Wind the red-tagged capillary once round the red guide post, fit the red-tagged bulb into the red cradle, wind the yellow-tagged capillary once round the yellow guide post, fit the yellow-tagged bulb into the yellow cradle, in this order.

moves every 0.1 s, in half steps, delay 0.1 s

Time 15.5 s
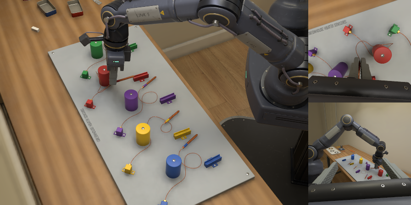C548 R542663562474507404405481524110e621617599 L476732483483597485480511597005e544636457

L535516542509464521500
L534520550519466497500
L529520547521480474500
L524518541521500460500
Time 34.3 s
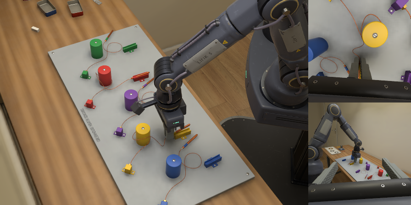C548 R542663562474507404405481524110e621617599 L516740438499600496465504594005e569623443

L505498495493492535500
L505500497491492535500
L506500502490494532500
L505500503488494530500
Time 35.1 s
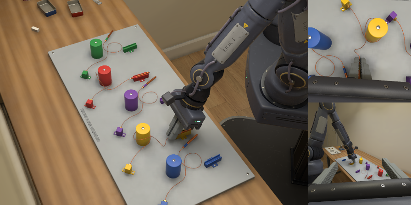C548 R542663562474507404405481524110e621617599 L517740438464592483457500590005e576617454

hold
hold
L502498501500500500515
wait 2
L502500499
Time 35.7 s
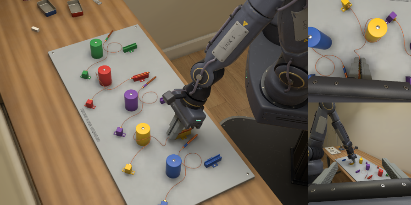C548 R542663562474507404405481524110e621617599 L517740438464592483457500590010e576617454

hold
hold
L502496501
L508484502
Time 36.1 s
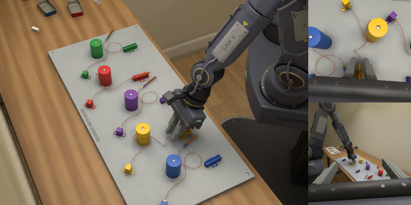C548 R542663562474507404405481524110e621617599 L518740438464592483457500590020e576617453

L515468506500500500540
L529450514
L544436522
L559428528499500502500
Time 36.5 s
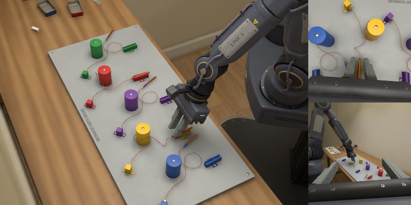C548 R542663562474507404405481524110e621617599 L522732440464592483457500590027e593615444

L565426529e639536396
L554440522499498502500
L538460514
L518482509
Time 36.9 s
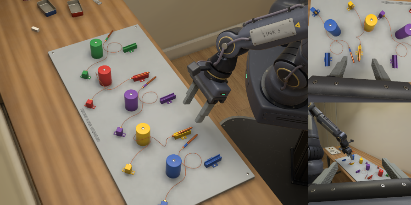C548 R542663561474507404405481524110e621617599 L533719445463591482457500590060e615623427

hold
hold
hold
L489508495501500498460
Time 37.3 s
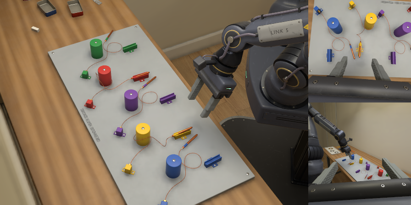C548 R542663562474507404405481524110e621617599 L534717446463591482457500590060e616623427

L476522490503500495460
L456542480507500489460
L441554472508500486500
L434556468506500485500
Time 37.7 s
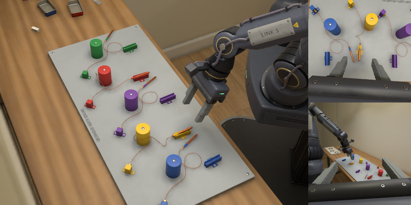C548 R542663561474507404405481524110e621617599 L528724443469594485457500590054e599616439

L440552470505500489463
L460552477
L482548489502500499500
L499534498
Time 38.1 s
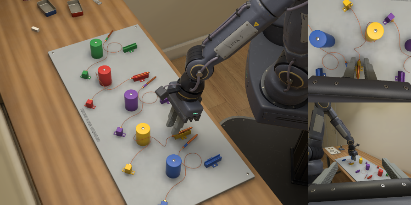C548 R542663562474507404405481524110e621617599 L517735438476596488456500590016e578617451

L502524501
L503514503500500500500
L505508503
hold
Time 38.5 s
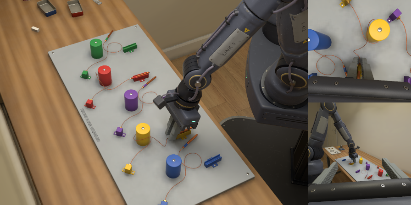C548 R542663562474507404405481524110e621617599 L517740438476596488456500590010e574618452

hold
hold
L502500501500500500490
hold
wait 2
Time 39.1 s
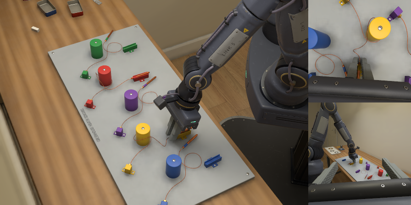C548 R542663562474507404405481524110e621617599 L517740438476596488456500590007e573618453

hold
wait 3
L497494495501496504500
L492490490504490507500
L484484483507484514500
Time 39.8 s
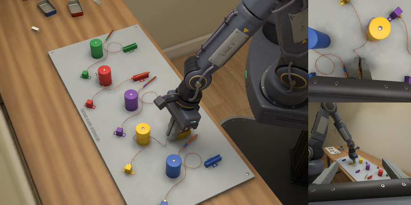C548 R542663562474507404405481524110e621617599 L517740437475596488455499589005e574618452

L478478480507478520500
L477476486500478523500
L482482499491484520500
L492488516480492513500
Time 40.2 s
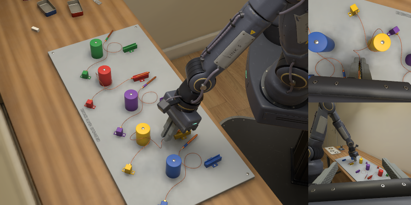C548 R542663561474507404405481524110e621617599 L512736434464592486443490582005e576617455

L501492527473500508500
L508494533471508501500
L515498531475516493500
L520502520488522484500
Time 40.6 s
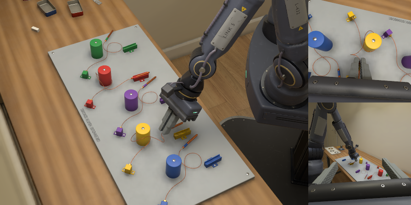C548 R542663562474507404405481524110e621617599 L513735440460587471445503583005e572618480

L523506508500524477500
L521508497507524475500
L519508492510522476500
L513508489513514483500
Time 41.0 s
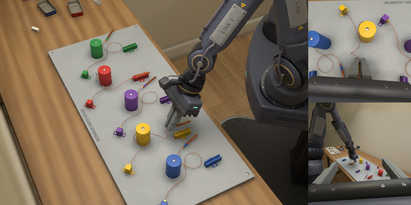C548 R542663562474507404405481524110e621617599 L517736442470592476461511592005e575616465

L508510486514504493500
L504512486511496507500
L499512487506490516500
L498510493504488517500
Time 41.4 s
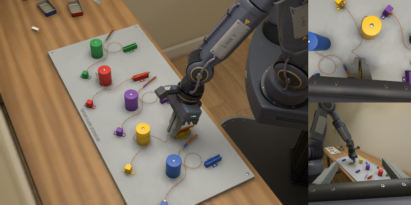C548 R542663562474507404405481524110e621617599 L518739439471594484463504593005e575617457

L497506495503490513500
L501502498500494508500
hold
hold
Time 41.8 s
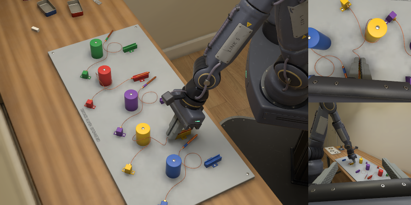C548 R542663562474507404405481524110e621617599 L517740438464592483457500591005e573617460

hold
L502498499500500500515
hold
hold
hold
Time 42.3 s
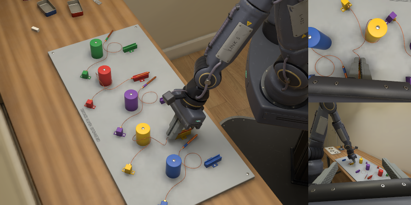C548 R542663562474507404405481524110e621617599 L517740438464592483458500591005e574617460

hold
hold
L502498501
L508484502
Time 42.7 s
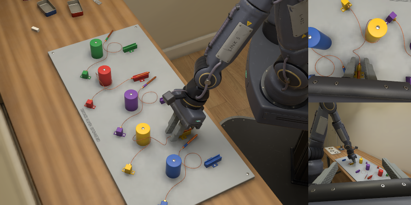C548 R542663562474507404405481524110e621617599 L517740438464592483458500591020e574617460

L513470505500500500540
L520462509e558484490
L526460511e566484486
L528460511e568486485
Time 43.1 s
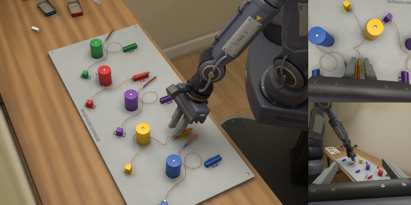C548 R542663562474507404405481524110e621617599 L521733440464592483458500591034e585614458

L528464513
L526470511
L526472511
L526474511
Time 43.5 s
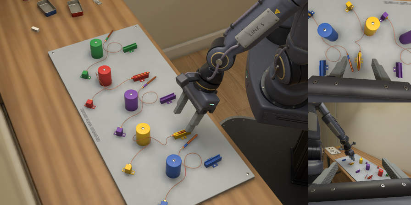C548 R542663562474507404405481524110e621617599 L526726442464592483457500591060e597612455

L524472512
L524472510499500502500e544494546
L526472511
L526470511
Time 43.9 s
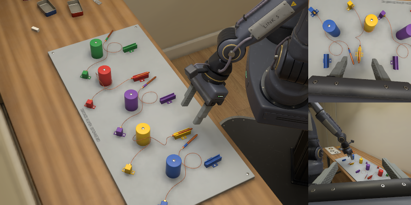C548 R542663562474507404405481524110e621617599 L531721444463591483457500590060e607611463

L524472510
L515484506500498500500
hold
L501500498500500500500
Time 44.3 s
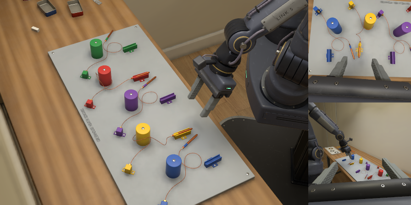C548 R542663562474507404405481524110e621617599 L534717446463591483457500590060e613612467

hold
hold
hold
hold
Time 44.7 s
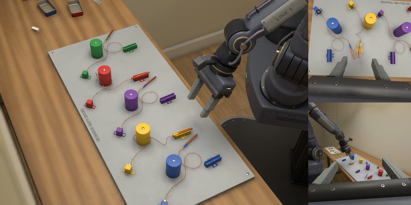C548 R542663562474507404405481524110e621617599 L534717446463591483457500590060e613612467

hold
hold
hold
hold
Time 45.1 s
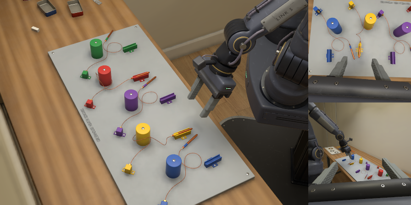C548 R542663562474507404405481524110e621617599 L534717446463591483457500590060e613612467

hold
hold
hold
hold
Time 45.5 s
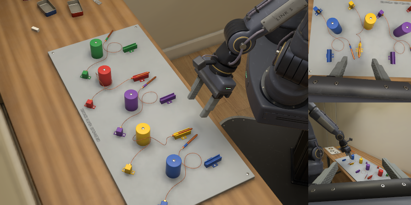C548 R542663562474507404405481524110e621617599 L534717446463591483457500590060e613612467

done
